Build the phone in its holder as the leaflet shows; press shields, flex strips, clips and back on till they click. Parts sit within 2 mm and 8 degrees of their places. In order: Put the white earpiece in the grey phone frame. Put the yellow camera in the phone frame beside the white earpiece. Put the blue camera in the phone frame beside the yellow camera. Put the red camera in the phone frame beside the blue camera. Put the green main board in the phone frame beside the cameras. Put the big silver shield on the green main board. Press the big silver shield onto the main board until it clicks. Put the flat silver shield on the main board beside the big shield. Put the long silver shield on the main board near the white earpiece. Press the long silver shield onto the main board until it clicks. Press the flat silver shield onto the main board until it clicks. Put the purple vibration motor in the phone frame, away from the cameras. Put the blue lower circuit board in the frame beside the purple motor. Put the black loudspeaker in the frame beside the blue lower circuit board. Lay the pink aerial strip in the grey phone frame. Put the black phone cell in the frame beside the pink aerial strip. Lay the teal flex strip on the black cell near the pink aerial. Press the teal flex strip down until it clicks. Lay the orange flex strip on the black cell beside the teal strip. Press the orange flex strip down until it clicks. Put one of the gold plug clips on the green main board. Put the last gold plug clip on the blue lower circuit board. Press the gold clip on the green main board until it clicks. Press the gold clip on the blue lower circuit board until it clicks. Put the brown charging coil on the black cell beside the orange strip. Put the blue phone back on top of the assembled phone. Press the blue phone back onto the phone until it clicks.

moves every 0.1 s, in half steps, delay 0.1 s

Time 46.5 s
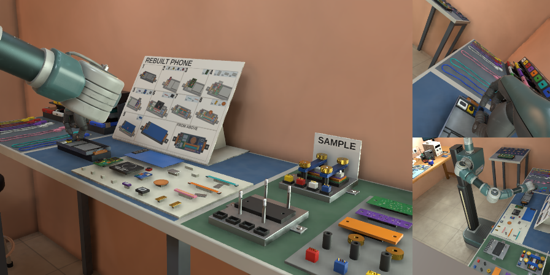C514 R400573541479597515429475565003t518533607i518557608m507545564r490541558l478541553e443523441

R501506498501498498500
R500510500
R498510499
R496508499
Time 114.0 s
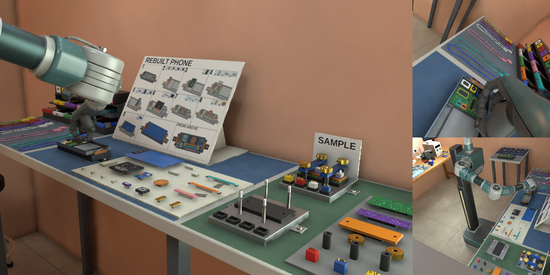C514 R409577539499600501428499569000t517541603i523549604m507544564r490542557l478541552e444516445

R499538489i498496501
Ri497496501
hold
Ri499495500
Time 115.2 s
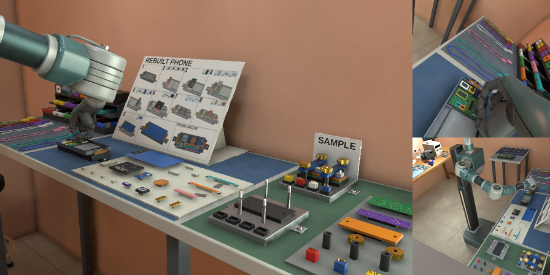C514 R408574539500600500427501569000t516541605i522549607m507545563r490543556l478541551e444515445

R498496499
hold
hold
Rt502505498i498497498m500500498r500501498l500501499
R496498499t502501500i498500500m500500499r500501499l500501500
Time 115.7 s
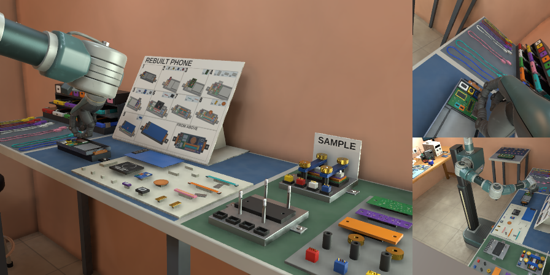C514 R408574538500600500427501569000t516541605i522549607m507545563r490543556l478541551e445513445

Ri499500500m500499502r500500502l501500502
Rm500499504r500499504l501499503
Rt501501499m500499504r500498504
Ri500499499m500500503l501499502
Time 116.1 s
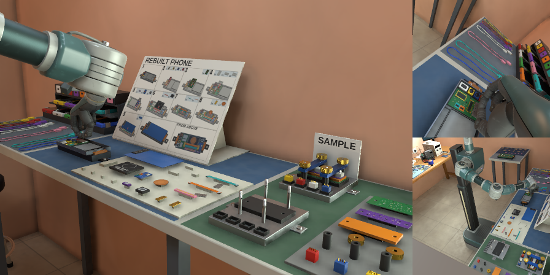C514 R408573538500600500427501569000t517540606i520551608m507544565r490543558l478541553e445513445

R501498496i500500499
R519490479t501497500i500504500m499500503r500500502l500500502
R543480454500498500500t500489502i498514501m499499505r500498503l500500503
R569480429500494500500t500484501i498519501m500500506r500498504l500500503
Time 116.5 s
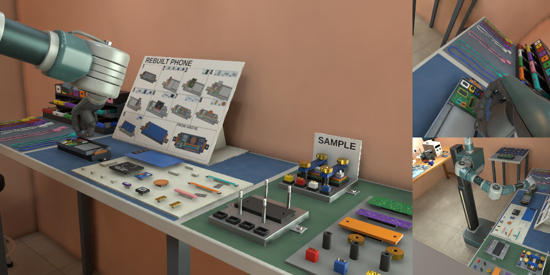C514 R411572536501600500427501569000t517538606i520553607m506544568r490541561l478541555e447513444

R585484411500494500500t499486501i497516500m500500505r500498503e559492415
R592490400498494501500t500492500r500500502l500500502e555490406
R594492401498492501500t500497499i499502499r500500502e546490407
R594496403500492500500
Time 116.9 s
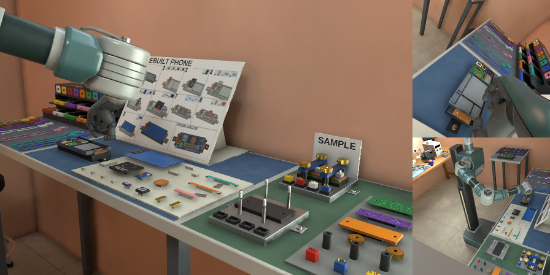C514 R430569516500600499424501565020t517523607i517571608m506544574r490539564l478540558e459511426

R593498405500492500500t500501499i500499500r500501501l500499501
R592500402498494499500r500501501l501499501
R594500403498494499500e518488420
R594502403498492499500e512486424
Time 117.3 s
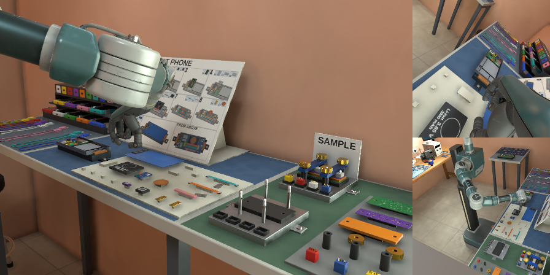C514 R450568495500600500421500561019t517523606i517571608m506544574r490540566l479540559e465510405

R594502403498492499500e508488431
R591504404500494500500e504492439
R593506405500494500500e501490446
R594510403498492499500e499492456
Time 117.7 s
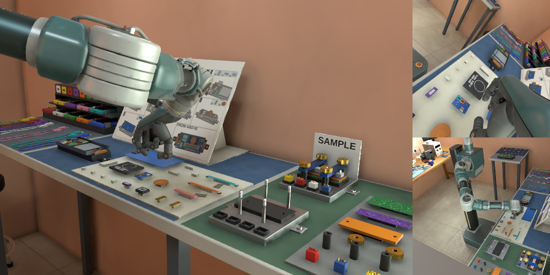C514 R470569474500600500418500557019t517523606i517570608m506544574r490540566l479540559e467507389

R593510405498492499500e498494466
R585510411498494499500e499494477
R573514422498496499500e501494490
R555520441498496499500e499502502
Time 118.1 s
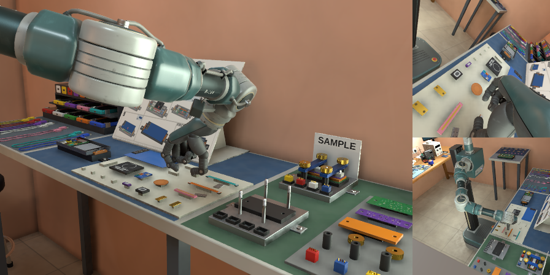C514 R490572454500600500415500553019t517523606i517570608m506544574r490540566l479540559e467505381

R537522461500496500500
R516516480
hold
hold
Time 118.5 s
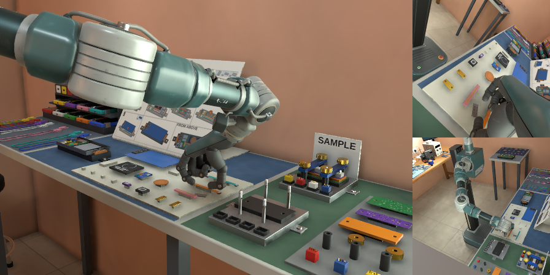C514 R497576446499600500414499551019t517523606i517570608m506544574r490540566l479540559e467506381

hold
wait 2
R498496501
hold
hold
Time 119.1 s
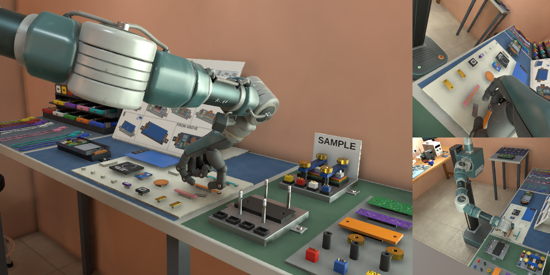C514 R497575447500600499414500551019t517523606i517570608m506544574r490540566l479540559e467506381

hold
R494510498
R491518495499498498500
R493520496
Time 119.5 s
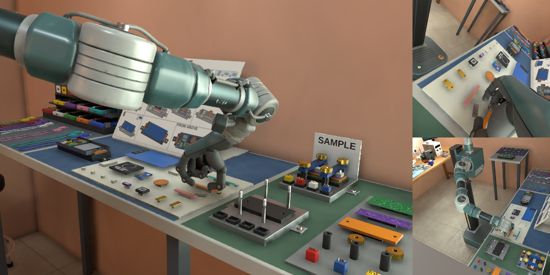C514 R496577447500600499414500551019t517523606i517570608m506544574r490540566l479540559e467506381

R496516499
R496514499
R496508499
R498502499
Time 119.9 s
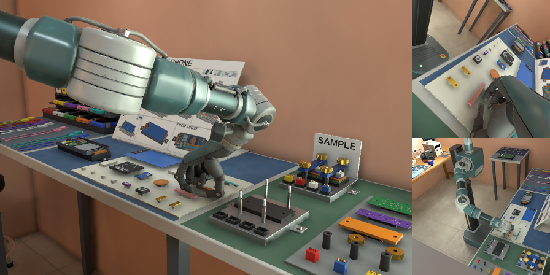C514 R496580446500600499414501551019t517523606i517570608m506544574r490540566l479540559e466508381

hold
hold
Rt501504500i501495500
hold
Ri500495500
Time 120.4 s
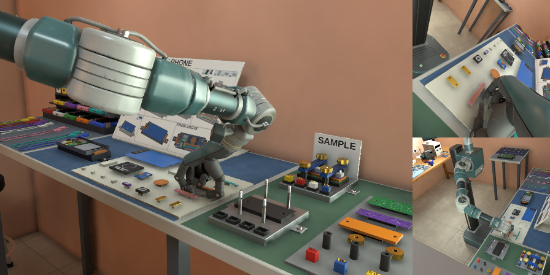C514 R496580446500600499414501551016t517525606i517568608m506544574r490540566l479540559e466508382

Rt500502500i500495500
Rt500502500i500495500
Rt500499500i500500501
Rt500500499i501498499m500500499r500500499
Rt500503498i501496497m500500497r500500497l500500498
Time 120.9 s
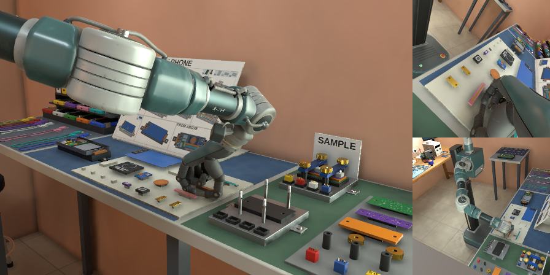C514 R496580446500600499414501551012t518527607i518564608m506544574r490540566l479540559e466508382

Rt500506498i501493497
Rm500500497r500500497l500500497
R496498501m500500497r500500497
R496494501m500500497r500500497l501500498
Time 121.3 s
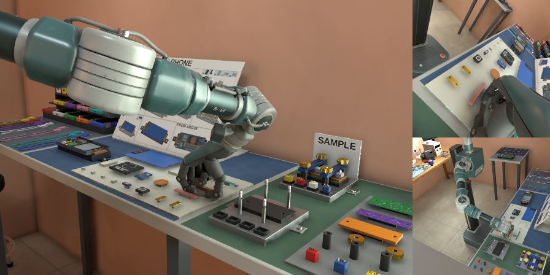C514 R496580446501600499414501551012t518528606i518565608m506544571r490540563l479540557e466508382

R496486499m500500497r500500497l501501498
R496478499
R496474499m500500497r500500497l500500498
R498474499
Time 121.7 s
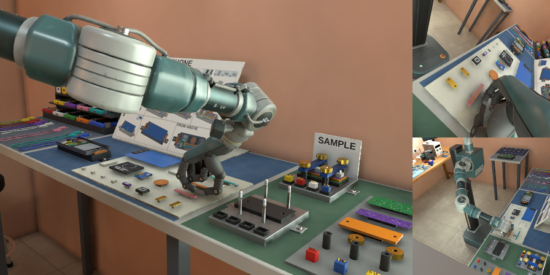C514 R496578446501600499414501551011t518528607i518564608m506544568r490540560l479540555e466507381

R498480499m500500497r500501498l500500498
hold
hold
R498498501m500501498r499501499l500501499
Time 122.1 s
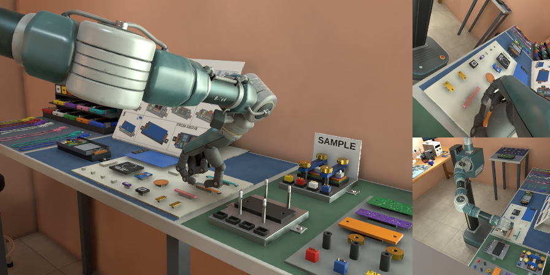C514 R496574446501600499414501551011t518528607i518565608m506544564r491541558l479540552e467506380

hold
R484490512
R464476531502504501500r500501499l500501499
R437470556501506502500e502492501
R414474577499508502500
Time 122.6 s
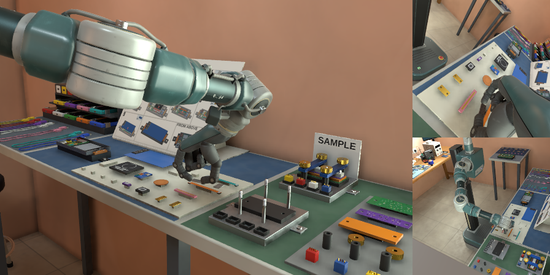C514 R493572449500600499414501552012t518528607i518565608m506545562r490542557l478542551e467506379

R402480592499508502500
R397484594501510502500
R397488592501510502500e501508540
R397490592501510502500e502504551
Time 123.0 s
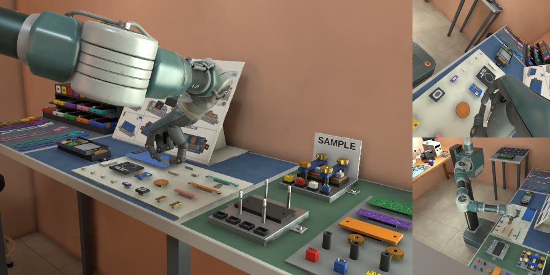C514 R474568468499600499418499557012t518528607i518565608m506545562r490542556l478542551e467506384

R399490593502510501500
R397494592501508502500
R399494593501508502500
R397498592501510502500
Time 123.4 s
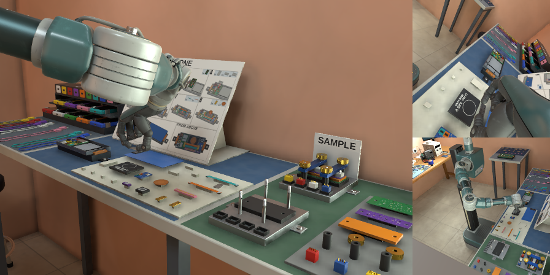C514 R453566488498600500422498562012t518528607i518565608m506545562r490542556l478542551e467508396

R397500592504510501500e484508583
R397502592504510501500
R399502593502510501500
R399506593501508502500
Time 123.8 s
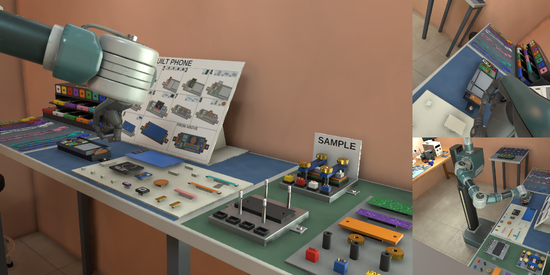C514 R431566508496600501426497568012t518528607i518565608m506545562r490542556l478542551e463510414

R403508588501508502500e454512591
R411512580502508501500e453506582
R428516566502508501500e455510566
R446526547502506501500e463514547
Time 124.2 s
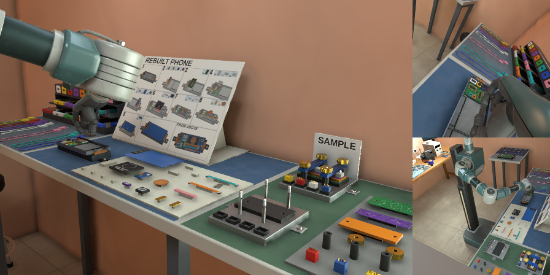C514 R411568528495600501431495572012t518528607i518565608m506545562r490542556l478542551e454512434

R467524526
R486512511
hold
hold
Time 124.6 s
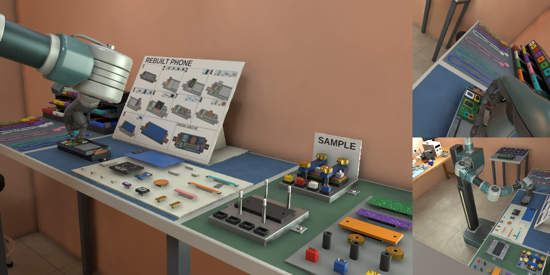C514 R404573535495600502432495574012t518528607i518565608m506545562r490542556l478542551e448515441

hold
R499504498
R499508498
R499510498
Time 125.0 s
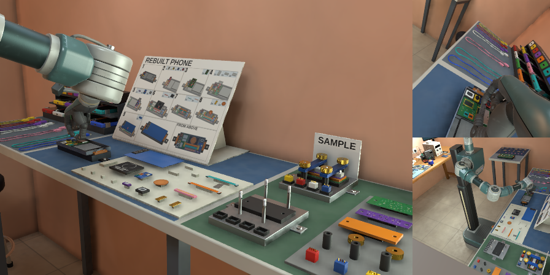C514 R404573535495600502432495574012t518528607i518565608m506545562r490542556l478542551e449515440

R498510499
R498508499
R498506499
hold
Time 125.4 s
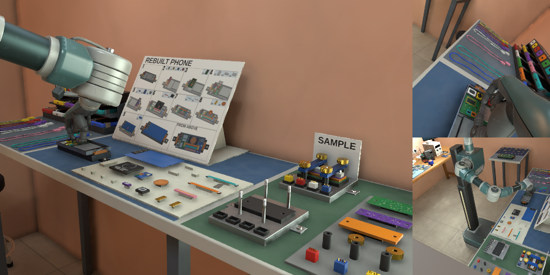C514 R404575534495600502432495574012t518528607i518565608m506545562r490542556l478542551e448516440

hold
hold
Rt500503499i501496499
Rt501500500i500499500
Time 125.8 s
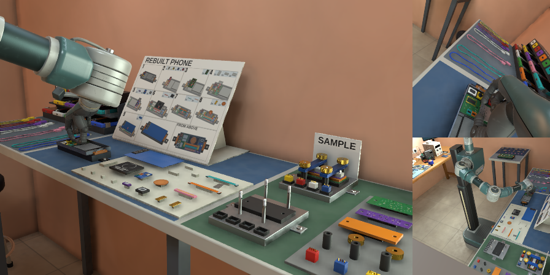C514 R404576534495600502432495574012t518528607i517565608m506545562r490542556l478542551e448516440

Rt500499500i500501500
Rt500498500i500502500
Rt499497500i499503500
Rt499498500i499503500m500499504r500500503l501498502
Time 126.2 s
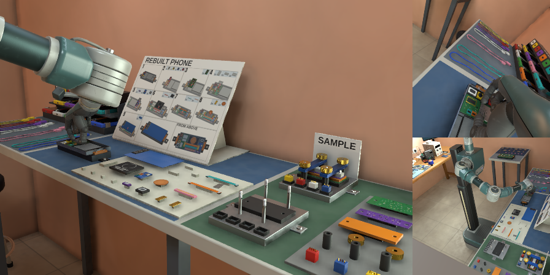C514 R404576534495600502432495574013t518527607i518565608m506545562r490542556l478542551e448516440

Ri500502499m500499506r500499504l500499503
Rm500501507r500498508l501498506
R496498501m500500506l500499504
R496494501m500500505
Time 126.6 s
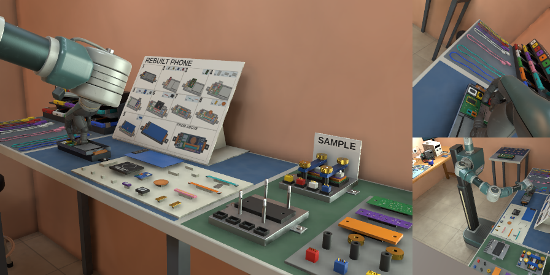C514 R404576534495600502432495574016t517525607i517568608m506544568r490541560l478541554e448516440

R498486499m500499504r500500502l500500502
R500476500t500501500r500500502
R504472501
R508474502l500500501
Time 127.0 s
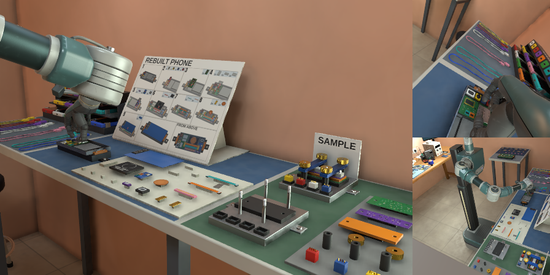C514 R404573534495600502432495574016t517525607i517568608m506544574r490540565l478540558e449515440

R508482500
hold
Rl501499501
hold
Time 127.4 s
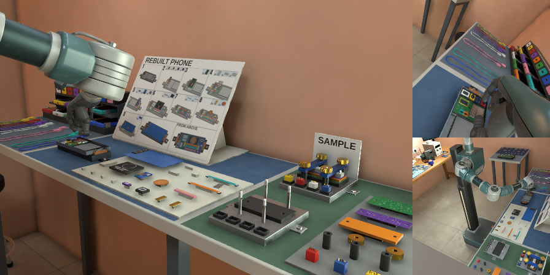C514 R406569535495600502432495574015t517526607i517568608m506543574r490540566l478540559e450513440

hold
R522494482501498498500t500505500i500495500
R551490461501496498500
R580490441501496498500t500503500i500498500e542492437
R597496427500494500500t500501499i500499499r500500499l500500499e545492426
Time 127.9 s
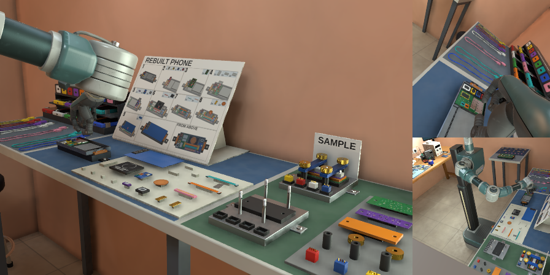C514 R411568531496600503431495573010t517529607i517565608m506543574r490540566l479539560e453513436

R605498421498494499500t500498500i500499500r499500500l500501500e541494420
R605500421498494499500t500498500r499500500e534498422
R605502421499494498500t501501499i501496499m500500499r500500499l500500499e527498424
R605504421499492498500t500501500i500499500m500500501r501500500l500499500e523494432
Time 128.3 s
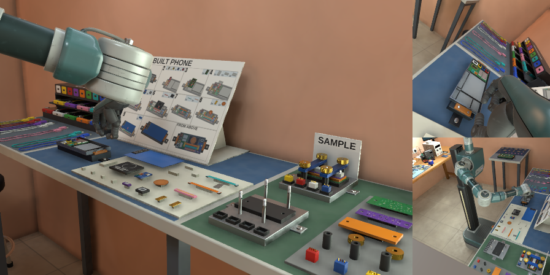C514 R433567514496600502429495570010t517529606i518564608m506543574r490540566l479539559e462511418

R605504421499492498500t500503499i500497499m500500499r500500499l500500499e517492436
R605504423499494498500t500501501i500501501m500500501r500500501l500500501e514490446
R605506421497494497500
R607506421499494498500
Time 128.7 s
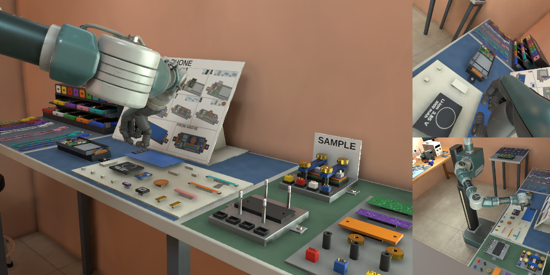C514 R456568497497600502425497566006t517531606i518562607m506543573r490540565l478539559e466510404

R605508421499494498500
R605510423499494498500
R605510423499494498500e504492493
R605512423499494498500e503488503
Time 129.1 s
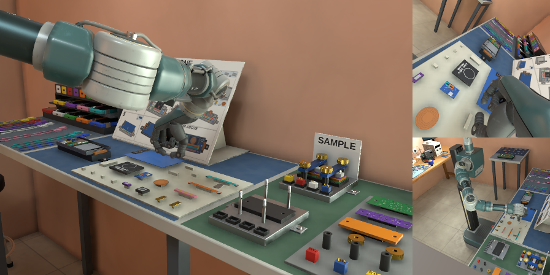C514 R480570480498600501422498563007t518531607i518563608m506543574r490540566l478539560e467509396

R597512427499494498500
R584512435499494498500
R562514454499496498500
R541516468499496498500
